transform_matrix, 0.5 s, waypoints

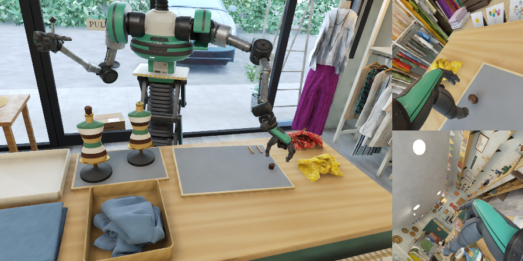R 383 -350 477, 54 83 17, 80 -56 22, 72, tips 15 -12 123, 15 105 124, 6 44 75, -10 40 66, -22 39 59. L 438 581 70, 1 0 -100, -19 -98 0, 69, tips 15 -5 124, 24 -89 126, 6 -89 125, -10 -40 66, -21 -39 59. Base. Camera 1429 239 697, -88 -2 -48, -6 100 7
right matrix: -0.276 0.796 0.539 0.383 -0.013 -0.564 0.826 -0.350 0.961 0.220 0.166 0.477; gripper: 0.072; thumb: 0.015 -0.012 0.123; index: 0.015 0.105 0.124; middle: 0.006 0.044 0.075; ring: -0.010 0.040 0.066; little: -0.022 0.039 0.059
left matrix: 0.981 -0.194 0.012 0.438 -0.194 -0.981 -0.002 0.581 0.012 -0.001 -1.000 0.070; gripper: 0.069; thumb: 0.015 -0.005 0.124; index: 0.024 -0.089 0.126; middle: 0.006 -0.089 0.125; ring: -0.010 -0.040 0.066; little: -0.021 -0.039 0.059
base: 0.000 0.000 0.000

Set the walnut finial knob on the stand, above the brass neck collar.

right matrix: -0.273 0.797 0.539 0.384 -0.013 -0.563 0.826 -0.350 0.962 0.219 0.164 0.477; index: 0.015 0.106 0.124; middle: 0.006 0.043 0.075; little: -0.021 0.039 0.060
left matrix: 0.980 -0.199 0.003 0.447 -0.199 -0.980 0.000 0.563 0.003 0.000 -1.000 0.032; gripper: 0.059; thumb: 0.015 -0.010 0.124; index: 0.023 -0.084 0.126; middle: 0.006 -0.085 0.126
